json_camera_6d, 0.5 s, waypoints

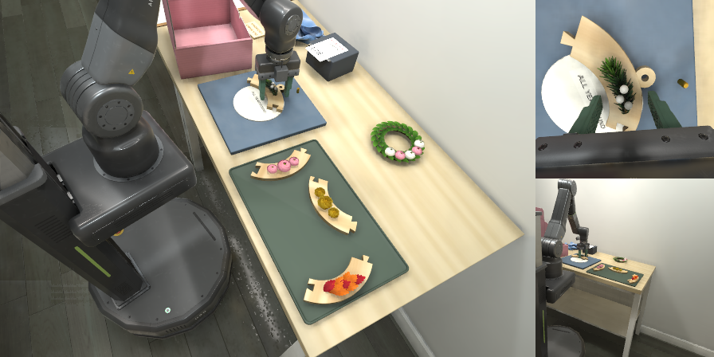R 19 -245 920, -6 55 83, 97 -17 19, 62. Base. Camera 665, 6 -55 -83
{"arm": {"position": [0.019, -0.245, 0.920], "rotation": [-0.246, -0.815, 0.525, 0.967, -0.171, 0.188], "gripper": 0.062}, "base": [0.000, 0.000, 0.000]}

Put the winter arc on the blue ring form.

{"arm": {"position": [0.020, -0.245, 0.919], "rotation": [-0.246, -0.815, 0.525, 0.967, -0.171, 0.187], "gripper": 0.022}, "base": [0.000, 0.000, 0.000]}
